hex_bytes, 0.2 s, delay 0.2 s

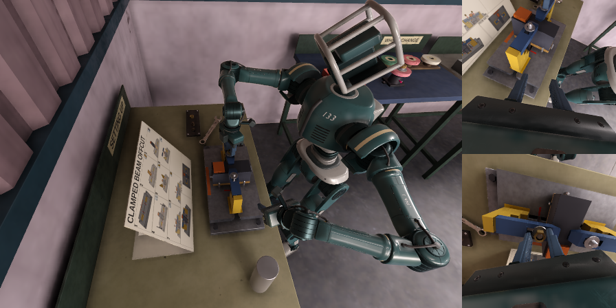R 35 730 665, 1 100 0, 53 -1 -85, 29. L 164 712 401, -27 69 67, 93 0 37, 44. Base. Camera 896, 4 75 66, 100 -5 0

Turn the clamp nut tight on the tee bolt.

8008008008007FF7E7BBB80080080080080080098F800800800
